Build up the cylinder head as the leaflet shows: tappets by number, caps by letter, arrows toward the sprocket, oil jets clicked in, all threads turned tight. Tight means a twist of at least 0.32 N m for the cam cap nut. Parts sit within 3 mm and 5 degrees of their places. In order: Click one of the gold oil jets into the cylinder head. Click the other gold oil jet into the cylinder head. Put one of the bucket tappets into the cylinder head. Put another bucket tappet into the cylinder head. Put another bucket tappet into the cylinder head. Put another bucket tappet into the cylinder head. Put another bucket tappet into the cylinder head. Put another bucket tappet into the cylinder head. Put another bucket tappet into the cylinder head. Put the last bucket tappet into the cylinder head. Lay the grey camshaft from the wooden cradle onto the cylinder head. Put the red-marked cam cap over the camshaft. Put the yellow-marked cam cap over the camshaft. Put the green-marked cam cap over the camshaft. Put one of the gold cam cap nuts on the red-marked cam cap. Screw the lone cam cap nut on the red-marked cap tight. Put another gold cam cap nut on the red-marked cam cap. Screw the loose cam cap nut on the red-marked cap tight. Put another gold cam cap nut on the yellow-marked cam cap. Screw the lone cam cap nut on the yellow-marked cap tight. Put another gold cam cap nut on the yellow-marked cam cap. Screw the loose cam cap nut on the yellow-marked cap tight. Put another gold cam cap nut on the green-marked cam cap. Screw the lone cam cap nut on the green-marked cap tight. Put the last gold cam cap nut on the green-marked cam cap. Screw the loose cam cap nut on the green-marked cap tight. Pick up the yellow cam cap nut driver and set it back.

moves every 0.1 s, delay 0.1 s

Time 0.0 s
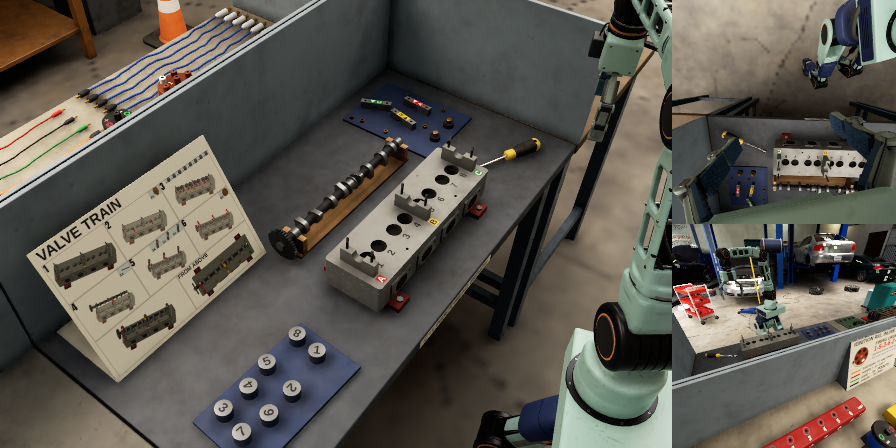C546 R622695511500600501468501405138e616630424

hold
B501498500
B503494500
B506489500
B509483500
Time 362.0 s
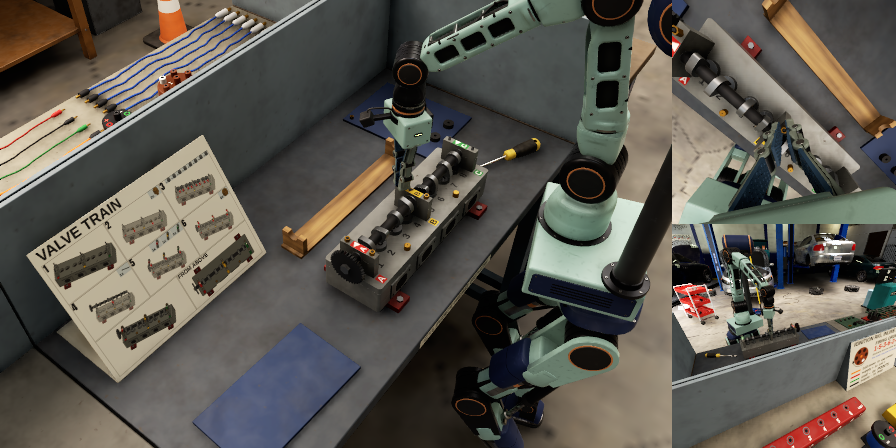C546 R533742518500600500471500596013e608628505

R500500500500464500500e500500505
R500500500500450500500
R500500501500446501500
R500500499499446500500
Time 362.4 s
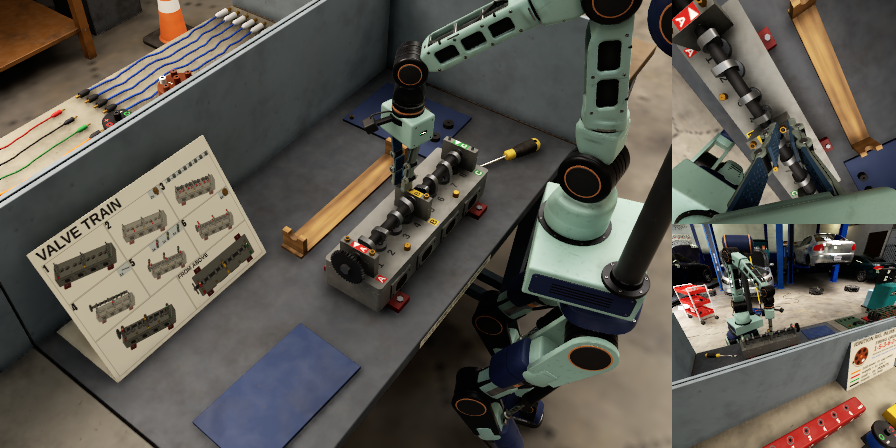C546 R533742518500600500423500564016e608628506

R500500500499445500500
R499500501499446500500
R500500500500445500500
R500500500500445501500
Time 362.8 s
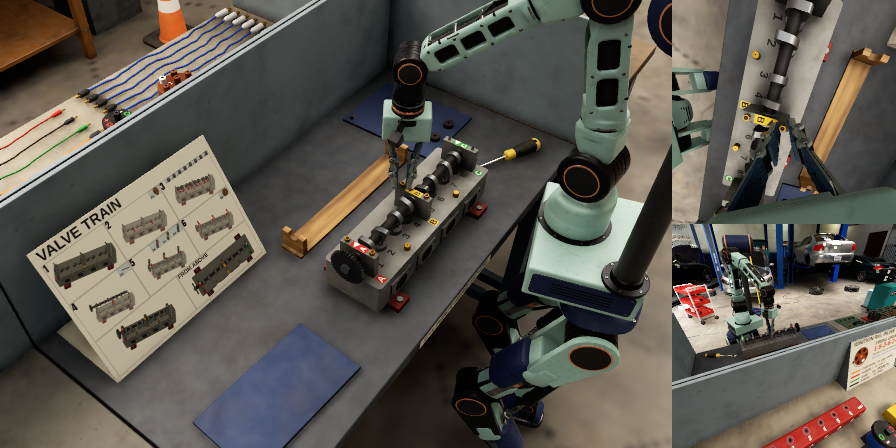C546 R532742518500600500401500487016e608628507

R500500500499445501500
R500500500499446500500
R500500500500446500500
R500500500500444500500
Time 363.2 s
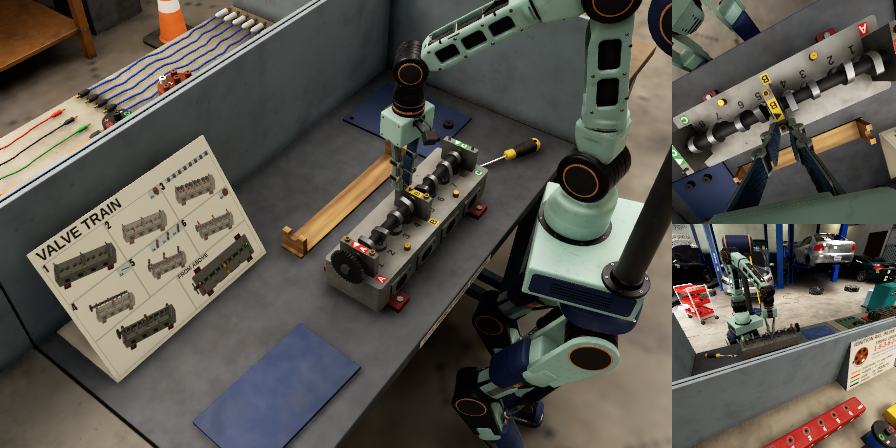C546 R532742518500600500444500417016e608628507

R500500500500445500500
R500500500499445500500
R500500500499446500500
R500500500500445501500
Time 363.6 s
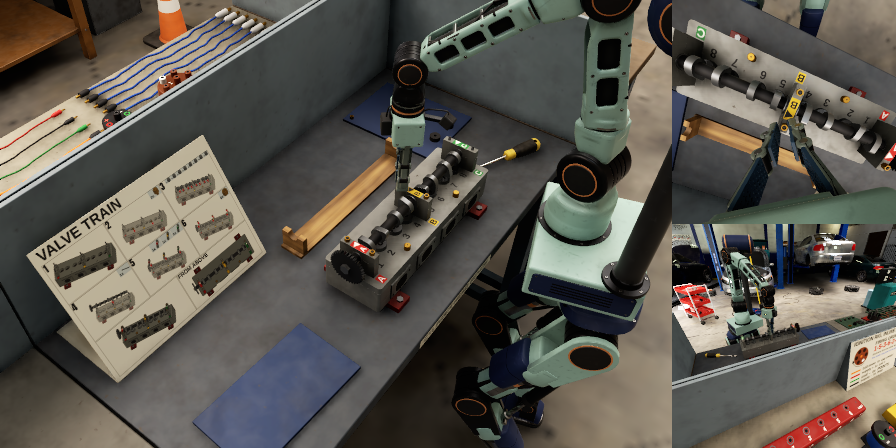C546 R533742518500600500523500403016e608629508

R500500500500444501500
R500500500500446500500
R500500500499445500500e501501506
R500500500499445500500
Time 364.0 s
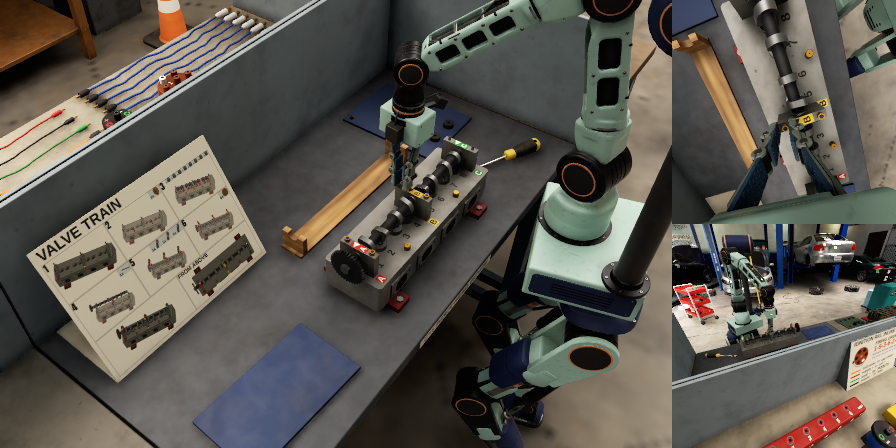C546 R532742518500600500588500453016e608629509

R500500501500446501500
R500500499500445501500
R500500499500445500500
R500500500500449500500
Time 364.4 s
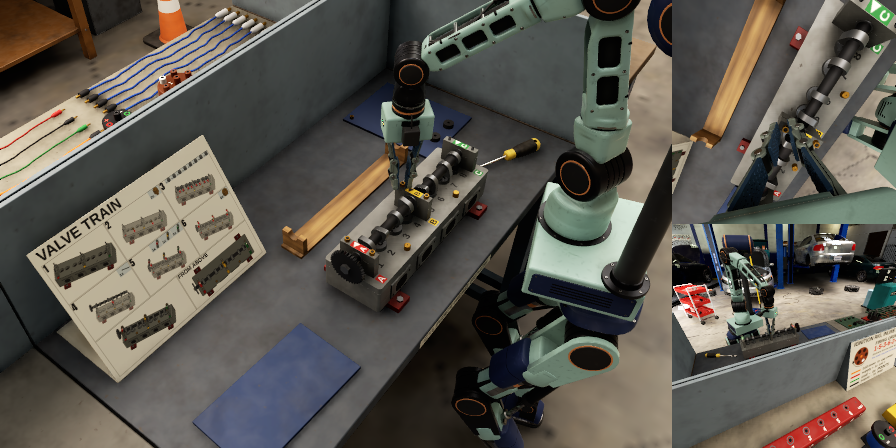C546 R533742518500600500594500534016e608629510

R500500501500468500500
hold
hold
R500500500500500500484
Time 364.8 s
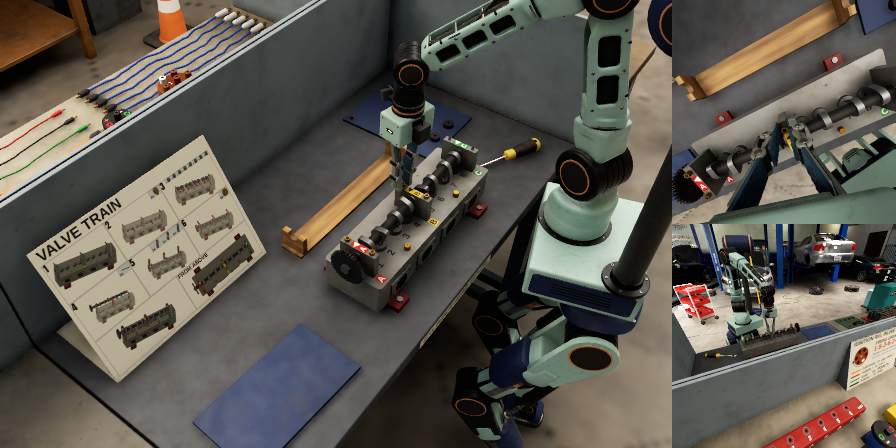C546 R532742518500600500574500567016e608629511

hold
hold
hold
hold
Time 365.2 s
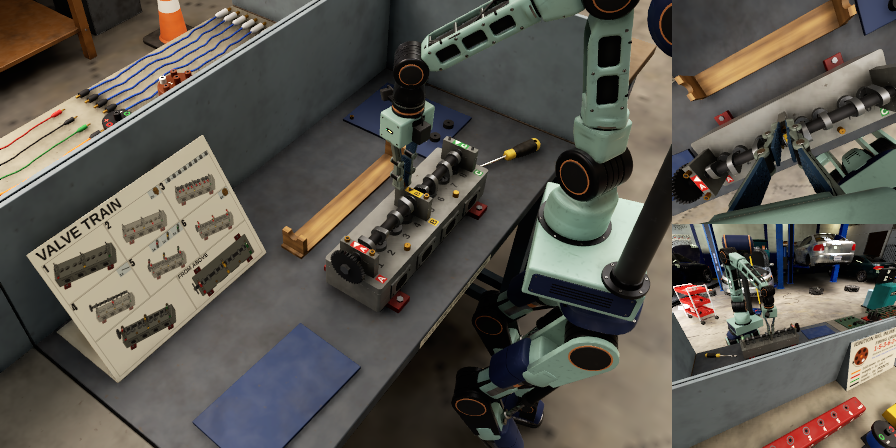C546 R533742518500600501574500567009e608629511

hold
R500500499500524500500
R500500499500547500500
R499500499500554500500
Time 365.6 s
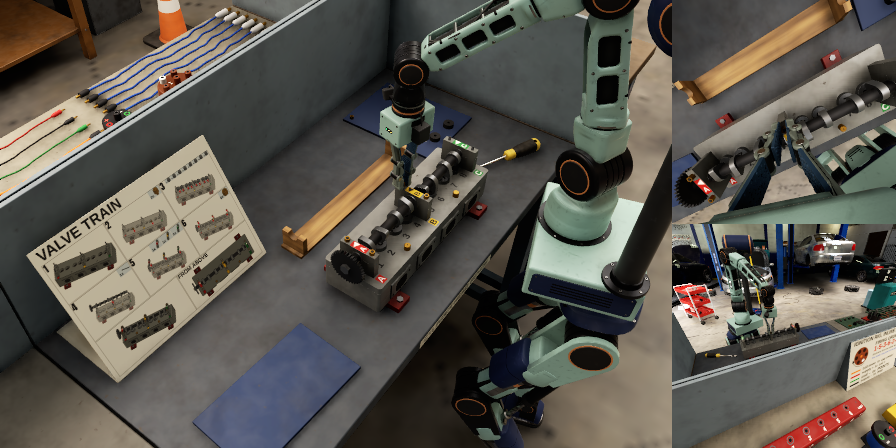C546 R533742518500600500588500547009e608629510

R499500499500555500500
R499500499501556500500
R498500499501555500500
R497500499500554500500
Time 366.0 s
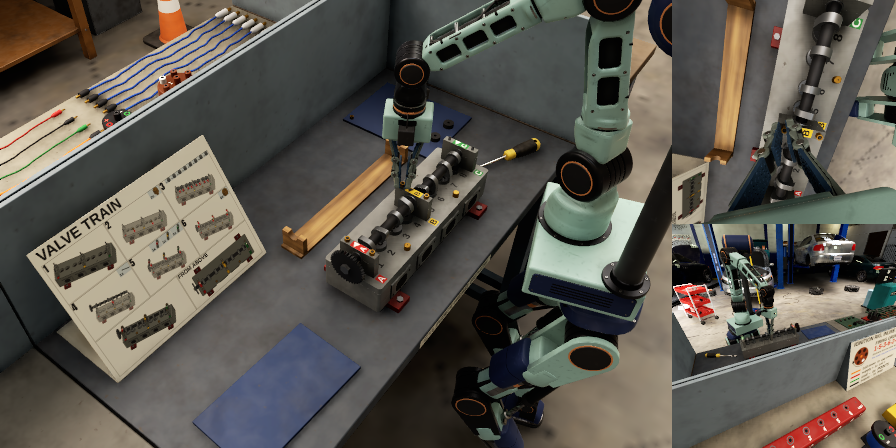C546 R533742518500600501594500466009e608629508

R497500499500555500500
R497500499500555500500
R496500500500556500500
R496500500501555500500
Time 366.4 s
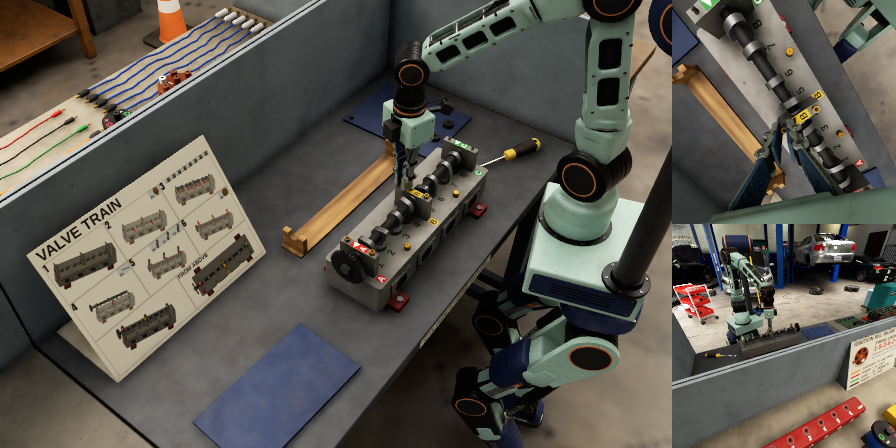C546 R534742518501600500528500404009e608629508

R496500501501554501500
R496500501501554501500
R496500501501556501500
R496500502501556501500
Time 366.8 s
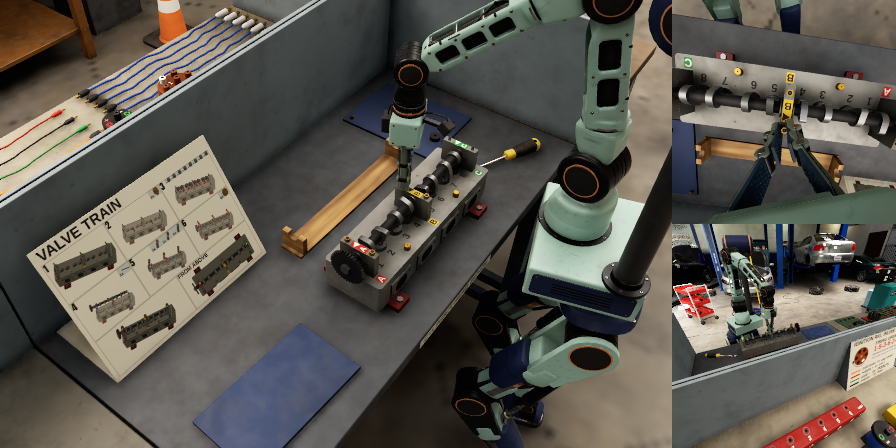C546 R533742518501600500457500410009e608629507

R496500502501555501500
R497500503501556500500
R497500503502556500500
R497500503502555500500
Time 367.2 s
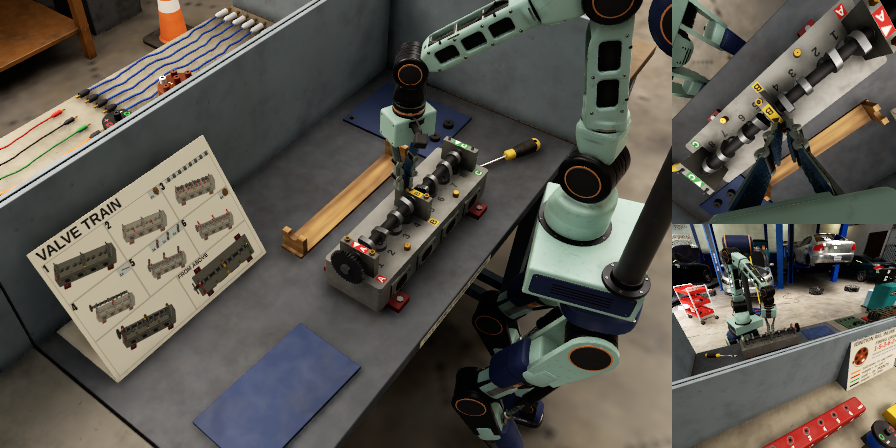C546 R533742517501600499404500472009e607629506

R498500503502555500500
R498500503501555500500
R499500503501555500500
R499500503502556500500
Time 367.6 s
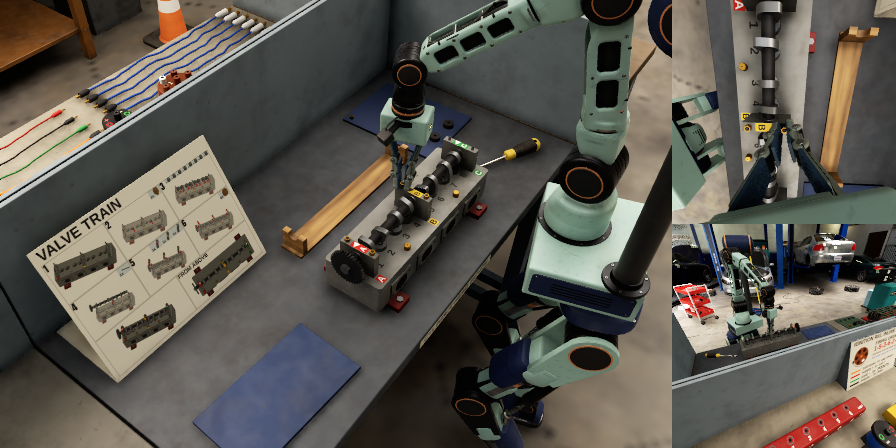C546 R533742517500600499415501552009e607629506

R500500503502551500500
R500499503501532500500
hold
hold
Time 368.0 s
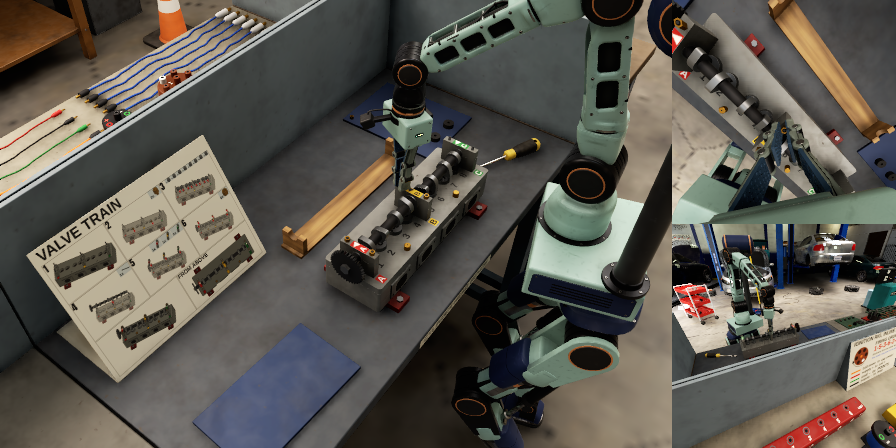C546 R532742518500600499459501591009e608629505

hold
R500499502501500500510
R500499502501500500507
hold
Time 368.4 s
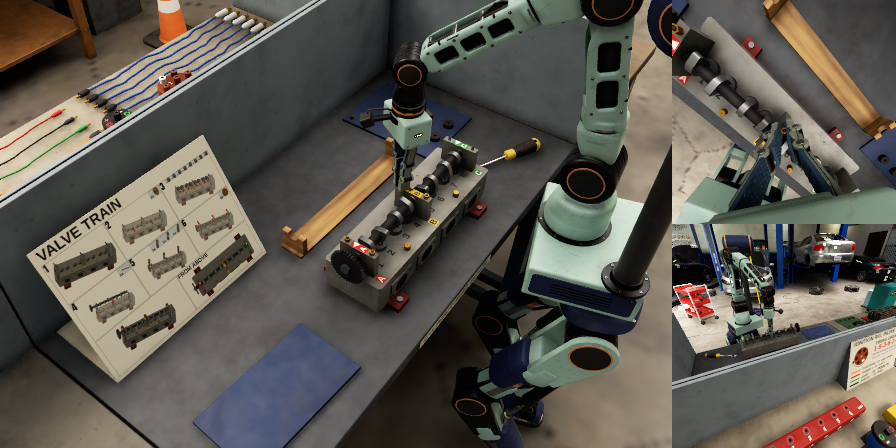C546 R532742518500600500459500591015e608628505

hold
R500501500500494500500e500500504
R500500500500482500500
R500500501499469500500
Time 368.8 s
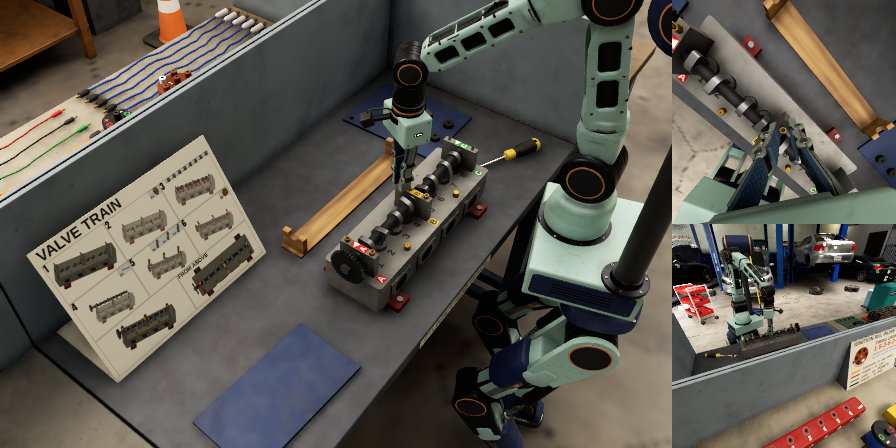C546 R532742518500600500448500586016e608628506

R500500499499455500500
R500500500500448500500
R500500500500446501500
R500500500499458500500
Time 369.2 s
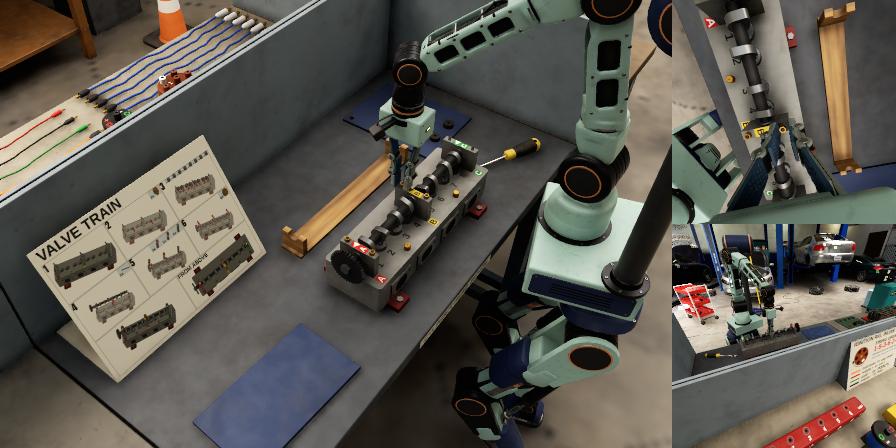C546 R532742518500600500407500538016e608628506

R500500500500479500500
R500500500500495500500
hold
R500500501500501500484
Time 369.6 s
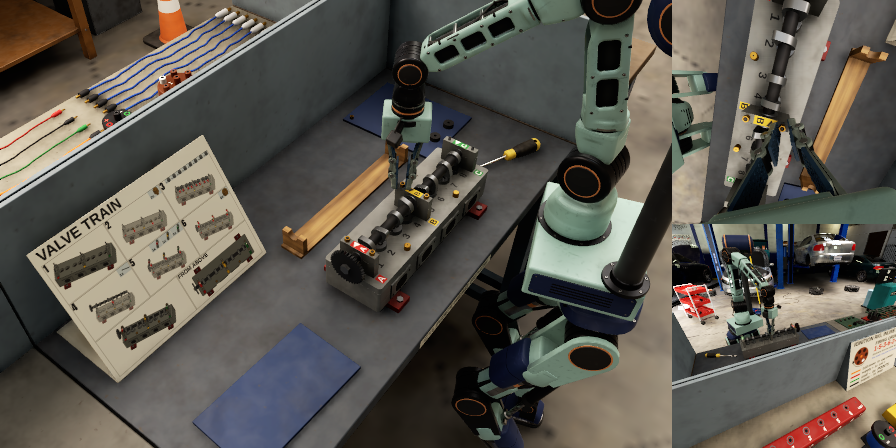C546 R533742518500600500400500510016e608628507

hold
R500500500500500500500
hold
R498500500
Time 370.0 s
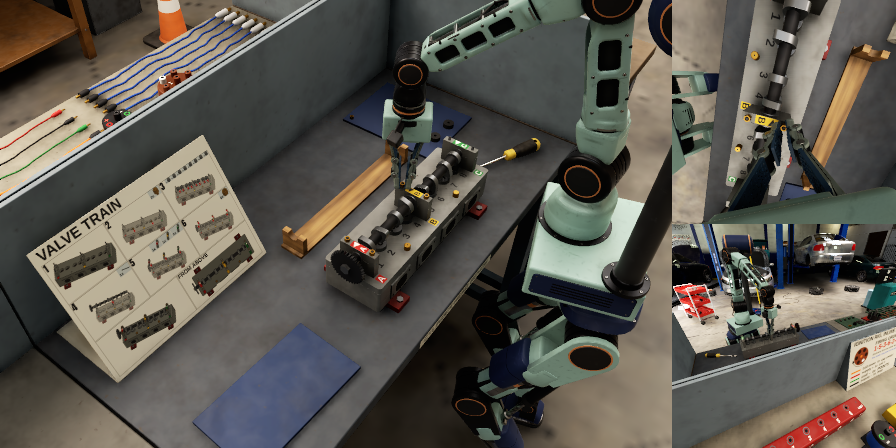C546 R533742518500600500401500510009e608628507

hold
hold
hold
R498500500500512500500
R498500500500525500500
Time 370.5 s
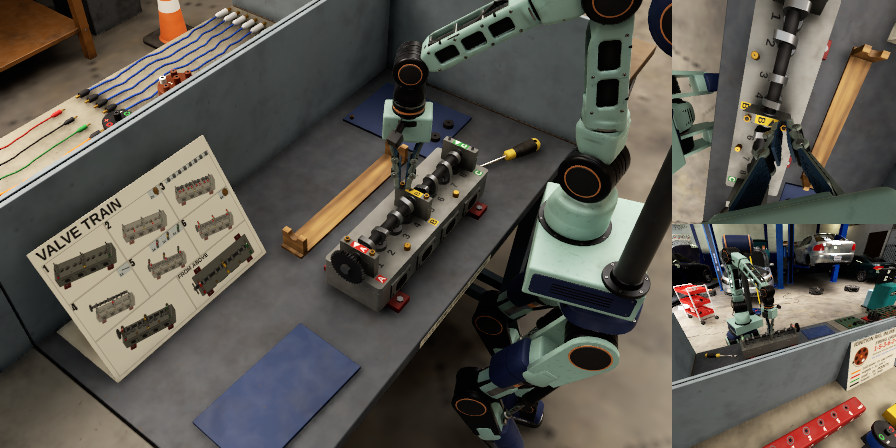C546 R533742518501600500403501522009e608628507

R498500500500539500500
R498500500501550500500
R498500500501555500500
R497500500501552501500
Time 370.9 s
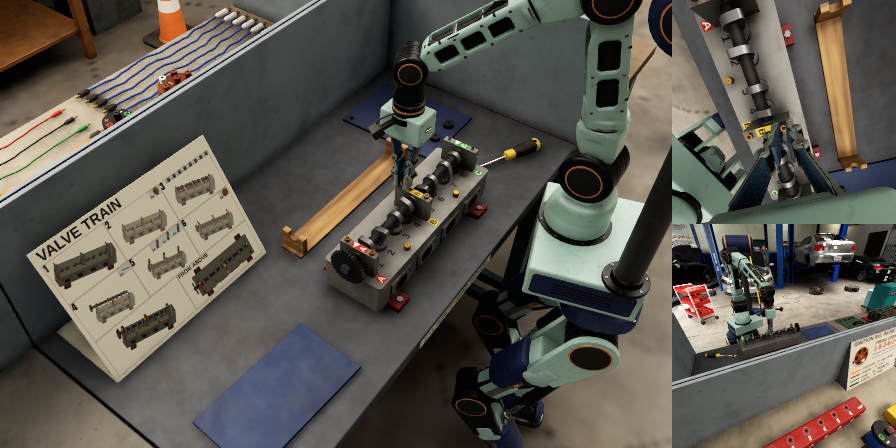C546 R533742518501600500435501576009e607628506

R497500500501532501500
hold
R497500501500502501500
hold
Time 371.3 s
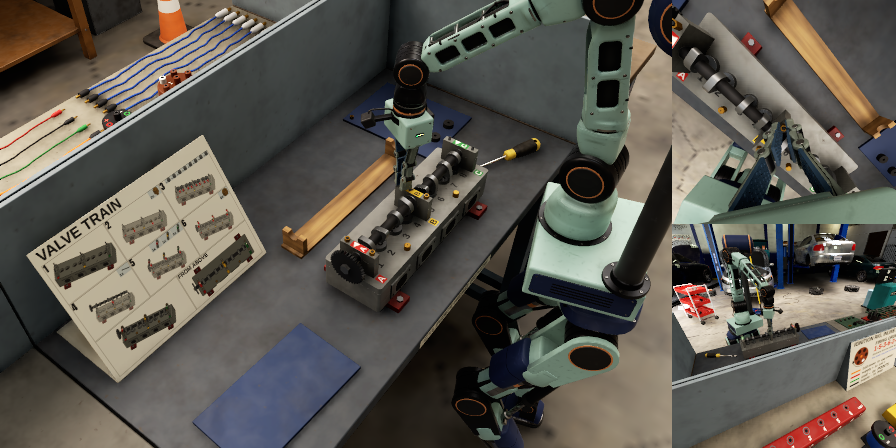C546 R533742518500600500458500591009e608628506

R497500501500501501510
R497500501500501501507
hold
R499500500500500500500
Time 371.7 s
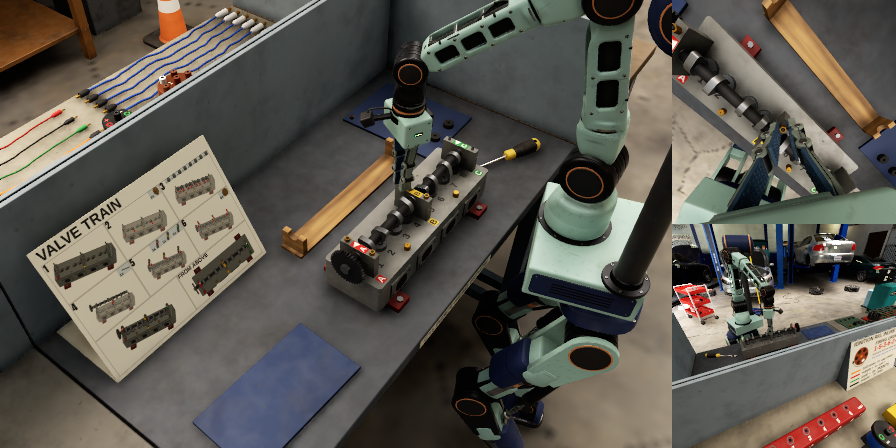C546 R532742518500600500459500591016e608628506

R500500500500496500500
R500500500500477500500
R500500500500456500500
R500500500500447500500
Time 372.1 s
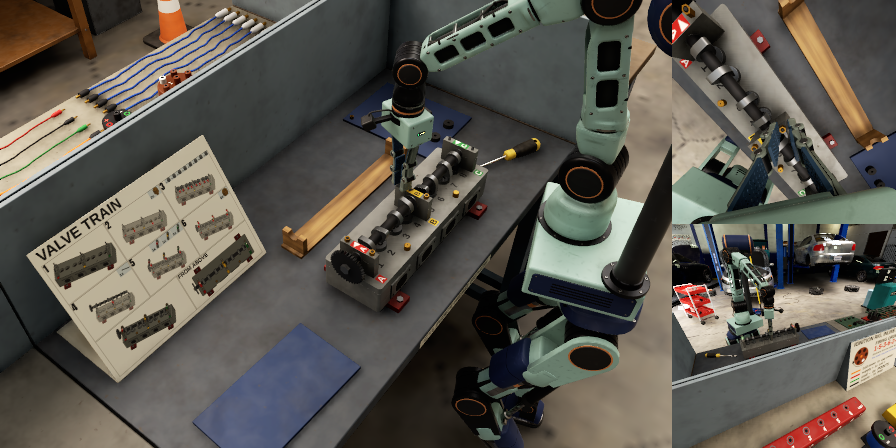C546 R532742518500600500431500572016e607628506

R500500500499445500500
R500500500499445501500
R500500500499445501500
R500500500500445500500
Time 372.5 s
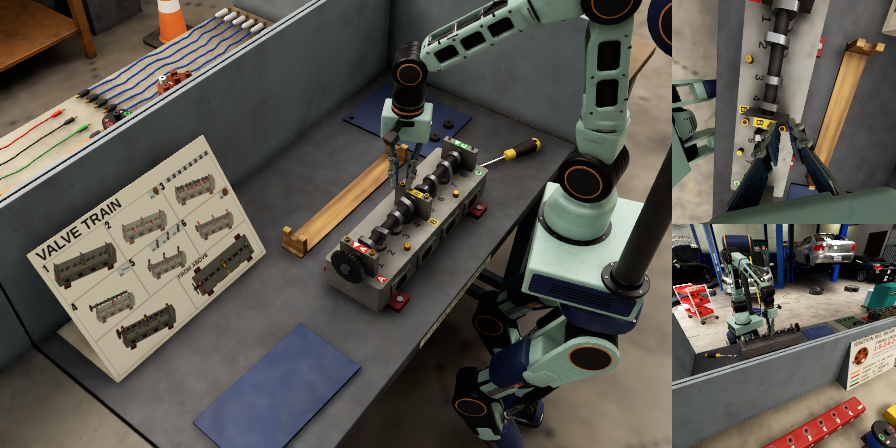C546 R532742518500600500400500496016e608628506

R500500500500446500500
R500500500499445500500
R500500500499448500500e501500505
R500500500500469500500
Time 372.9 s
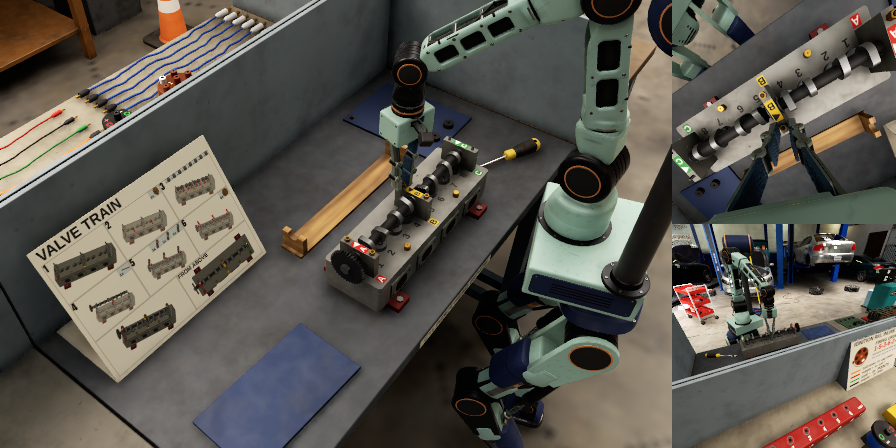C546 R532742518500600500434500425016e608629507

R500500500500490500500
R500500499
R500500500500500500484
hold
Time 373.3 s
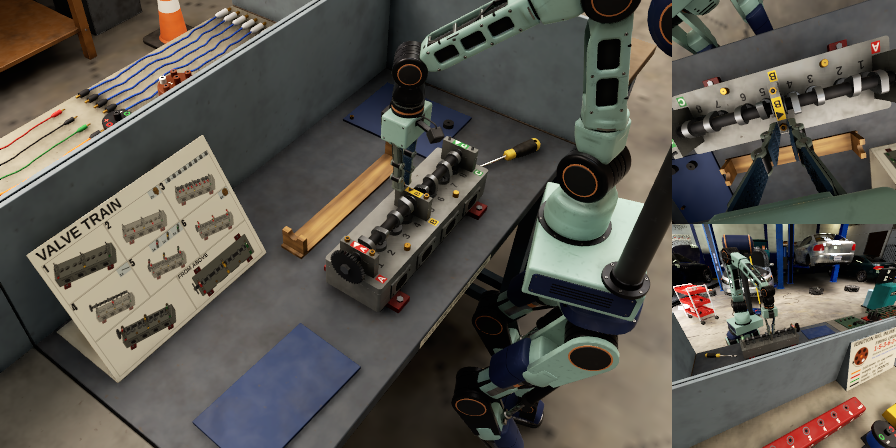C546 R532742518500600500441500419012e608629508

hold
hold
hold
hold
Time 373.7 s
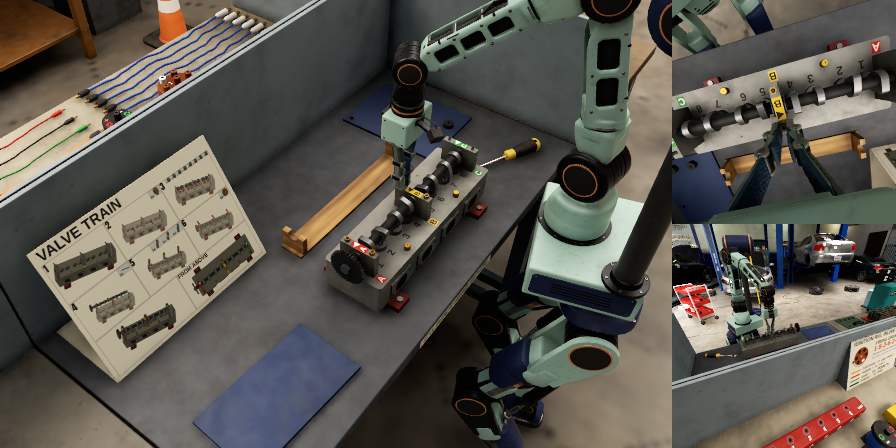C546 R532742518500600500441500419009e608629508

R500500500500523500500
R500500500500547500500
R500500500501555500500
R499500499501555500500
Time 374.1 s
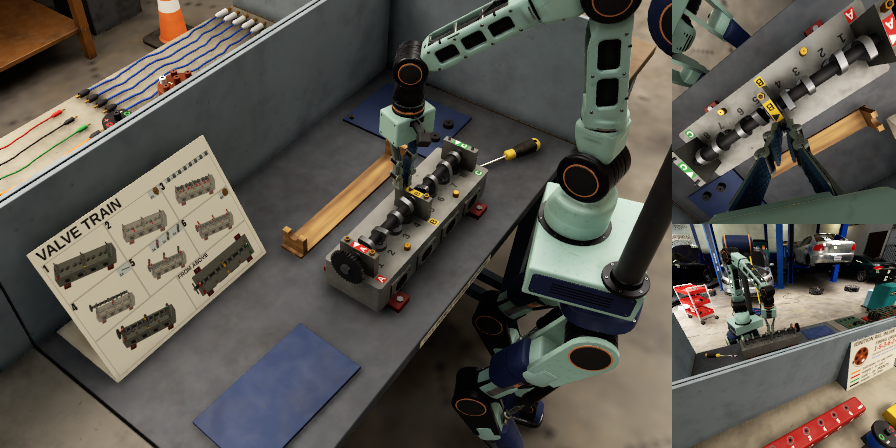C546 R533742518500600500404500472009e608628507

R499500499500554500500
R499500499500554500500
R498500499500555500500
R498500499500556500500
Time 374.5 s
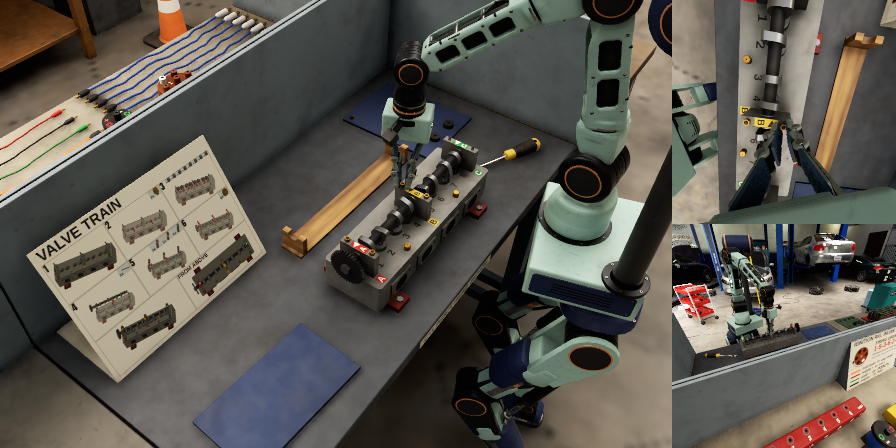C546 R533742518500600500410500543009e608628506

R497500499501555500500
R497500499501550500500
R496500500500531501500
R496500500500511501500
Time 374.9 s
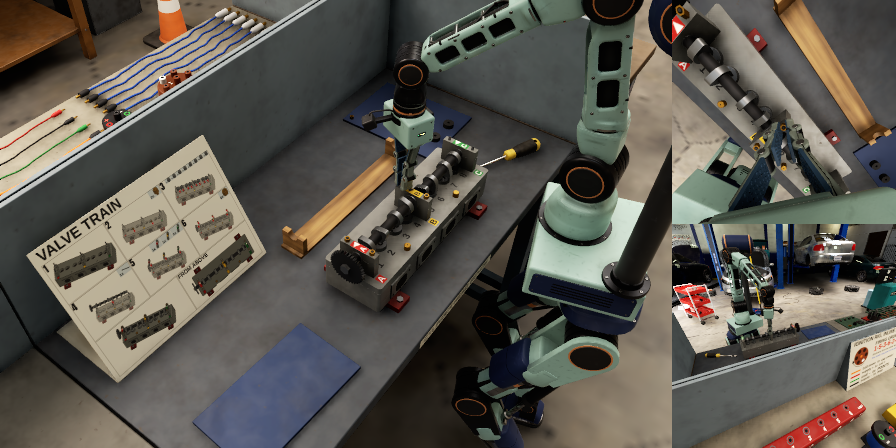C546 R533742518501600500458500591009e608628506

hold
hold
R496500500500500501510
R496500500500500501507
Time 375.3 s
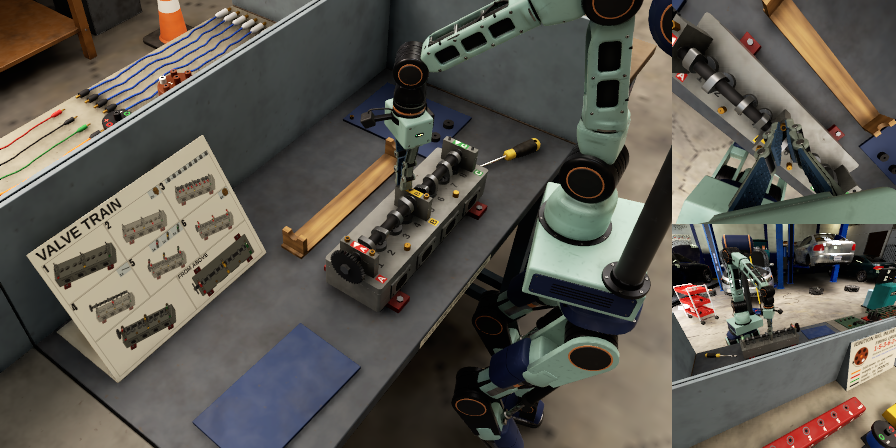C546 R533742518500600500460500592012e607628506

hold
hold
R500500501500496501500
R500500501500476501500
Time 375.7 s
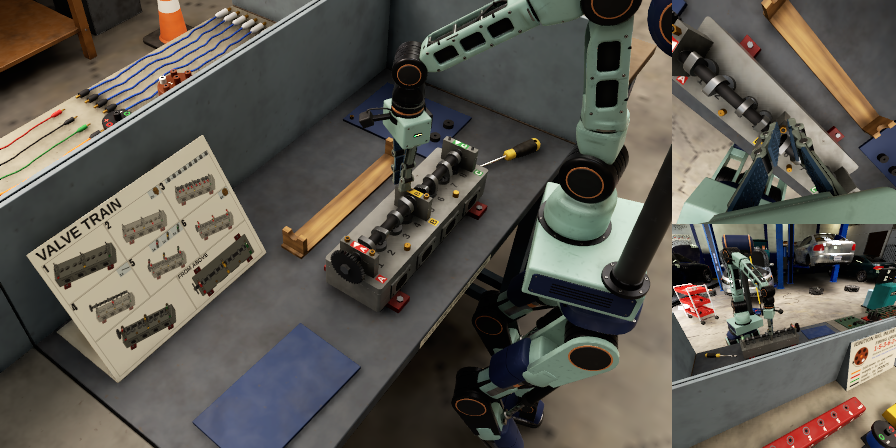C546 R532742518500600500458500591016e607628506

R500500500500455500500
R500500500500447500500
R500500500499445500500
R500500500499445500500
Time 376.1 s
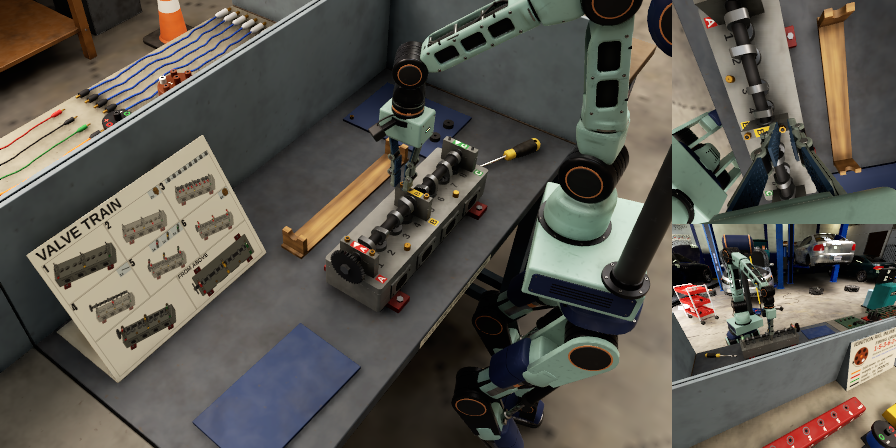C546 R532742518500600500407500538016e608628506

R500500500500445500500
R500500500500446501500
R500500500499445500500
R500500500499445500500e500500505
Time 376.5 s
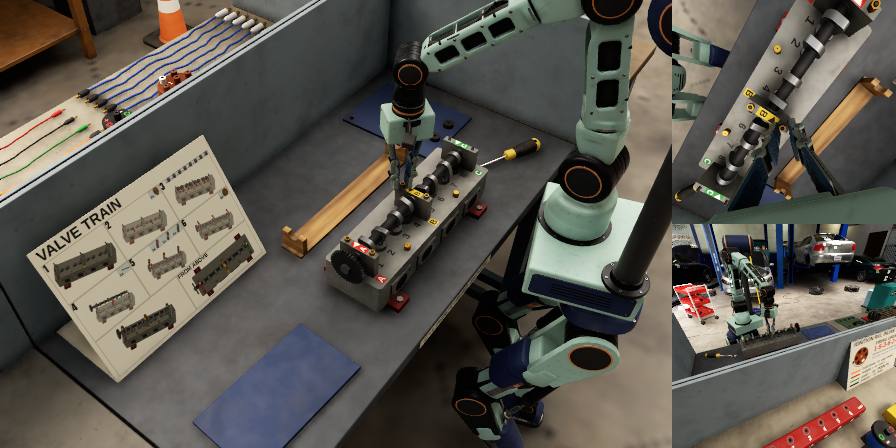C546 R533742518500600500410500457016e607629506

R500500500500449500500
R501500501500469500500
R500500500500489500500
hold
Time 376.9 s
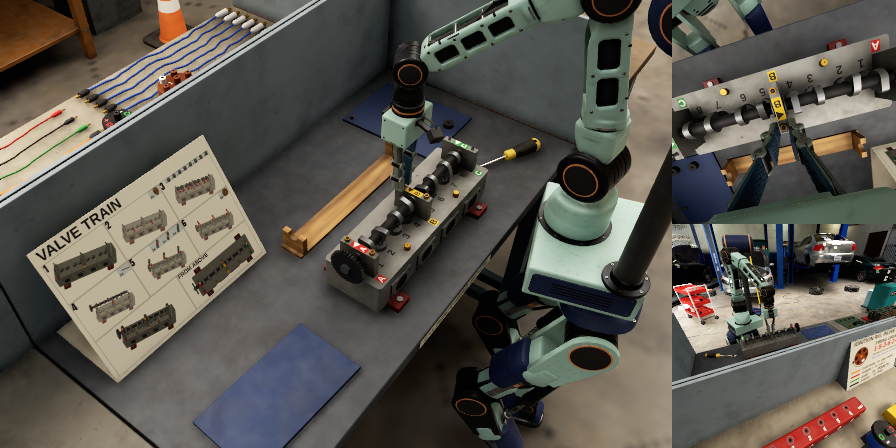C546 R532742518500600500442500419016e608628507

R500500500500500500484
hold
hold
R500500500
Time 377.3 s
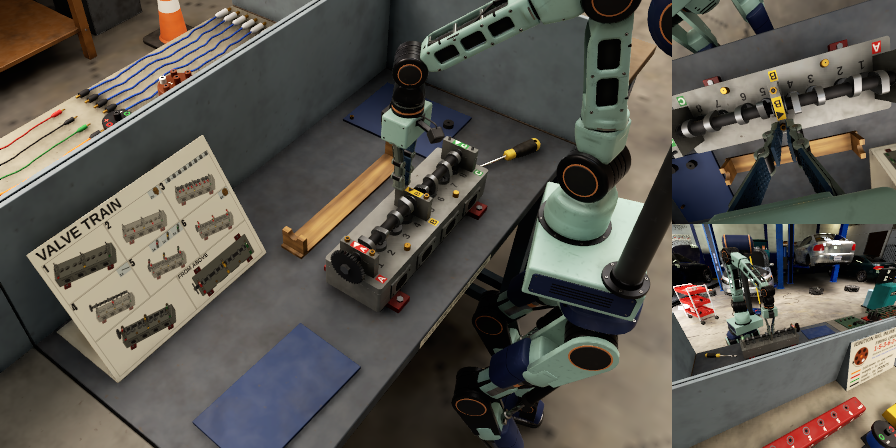C546 R532742518500600500442500419009e608628507

hold
hold
R500500500500524500500
R500500500500547500500
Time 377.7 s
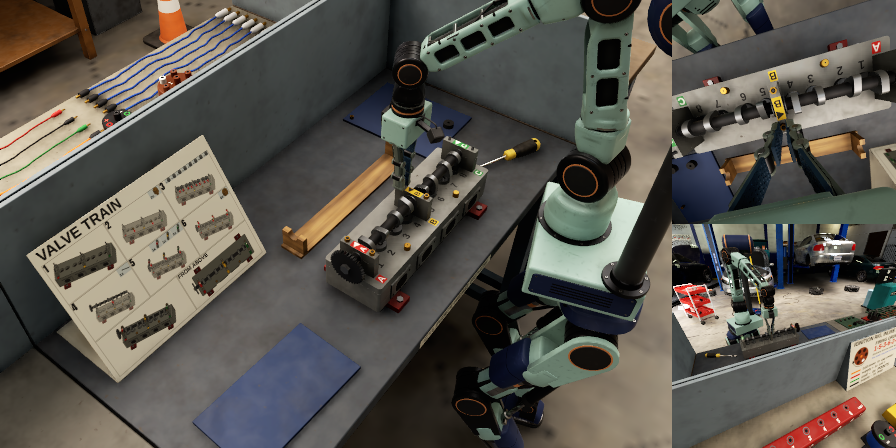C546 R533742518500600500431500428009e608628507

R500500500500555500500
R499500499501554500500
R499500499501554499500
R499500499500555500500
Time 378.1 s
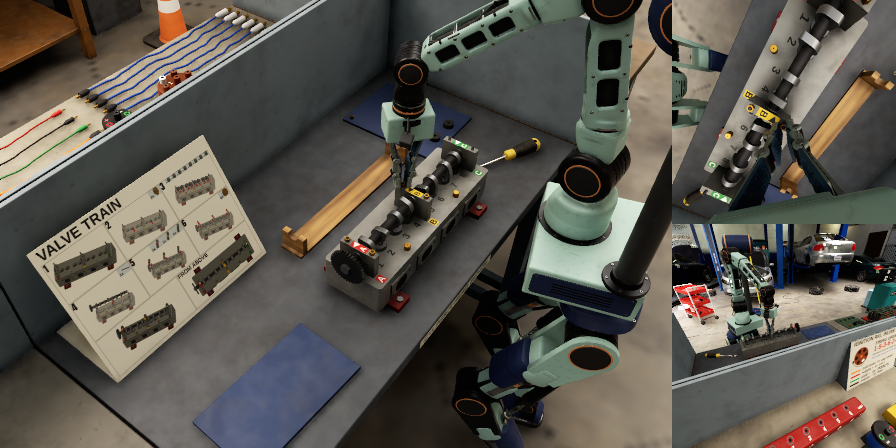C546 R533742519500600500400500503009e608628507

R498500499500555500500
R498500499501555500500
R497500499501554500500
R497500499501551501500
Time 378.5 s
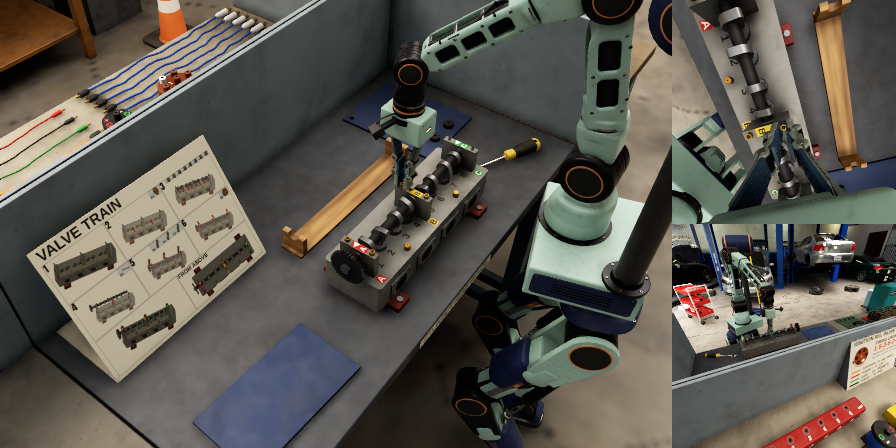C546 R533742518501600500436500577009e607628506

R496500500500531501500
R497500501500512501500
hold
hold
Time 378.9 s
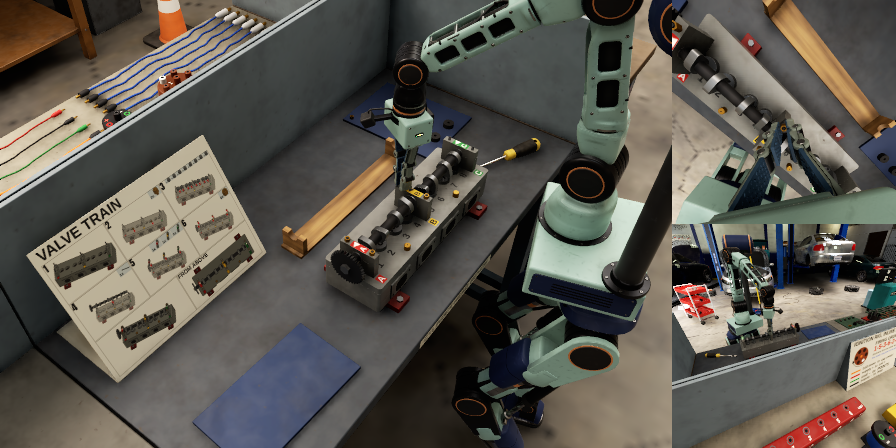C546 R533742518500600500459500591010e608628506

R497500501500500501511
hold
hold
hold
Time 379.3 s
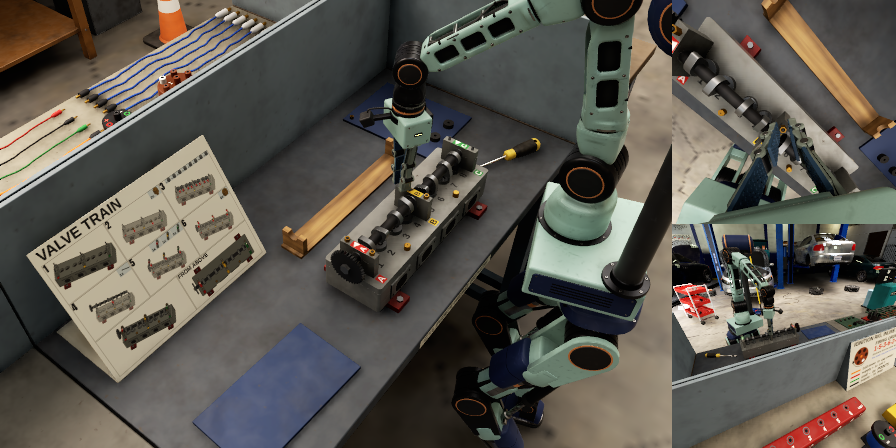C546 R532742518500600500460500591021e607628506

hold
hold
R500498500
R500492500e500492502
R500484500e500483503
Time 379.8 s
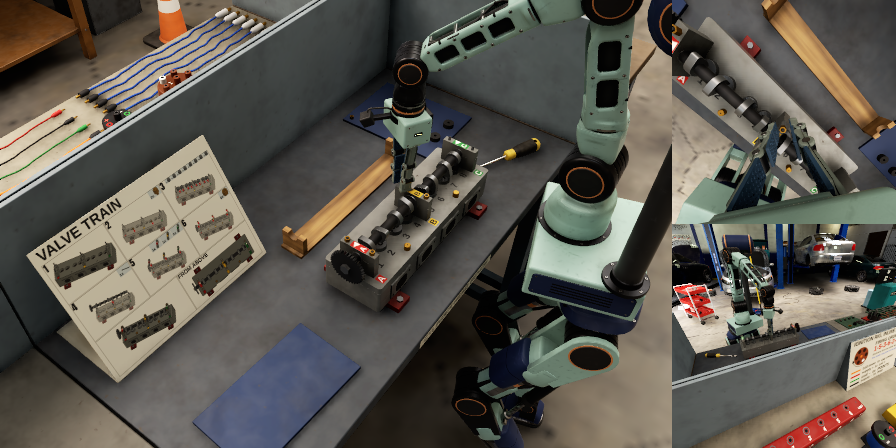C546 R532741518500600500459500591021e608627506

R500478500e500479501
R501474500e502479498
R500475500e502479499
R500479500e500480500
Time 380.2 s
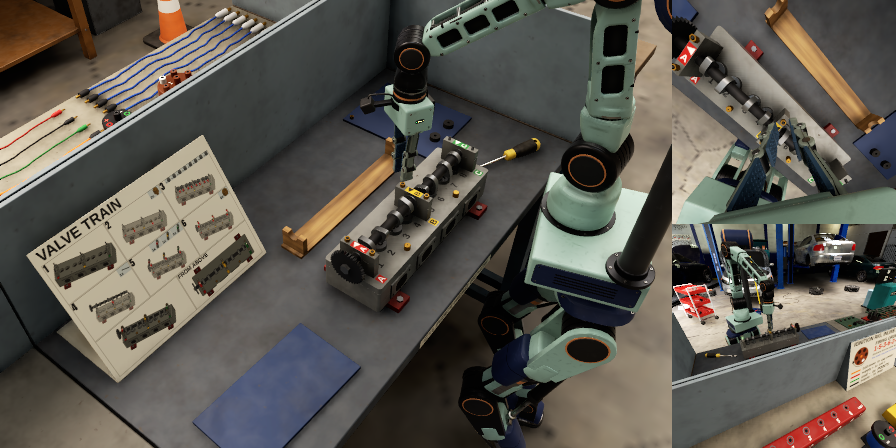C546 R533731518499600500459500591021e609618506

R500480500e499480500
R500481500e498480501
R500487500e496481503
hold
